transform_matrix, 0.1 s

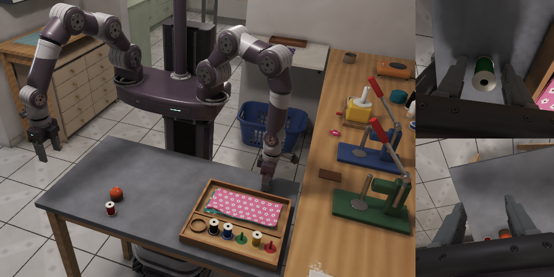R 470 -272 1024, -1 1 -100, -100 0 1, 60. L 157 460 871, 0 0 -100, 100 0 0, 54. Base. Camera 1215 573 1783, -78 -27 -57, -35 94 3
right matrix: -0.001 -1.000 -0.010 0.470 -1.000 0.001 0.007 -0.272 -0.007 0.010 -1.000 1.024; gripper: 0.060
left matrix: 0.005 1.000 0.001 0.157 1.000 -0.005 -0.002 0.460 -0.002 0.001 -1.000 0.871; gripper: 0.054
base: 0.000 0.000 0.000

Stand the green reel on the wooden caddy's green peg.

right matrix: -0.001 -1.000 -0.009 0.470 -1.000 0.001 0.007 -0.272 -0.007 0.009 -1.000 1.024
left matrix: 0.005 1.000 0.000 0.157 1.000 -0.005 -0.003 0.460 -0.003 0.000 -1.000 0.871; gripper: 0.025
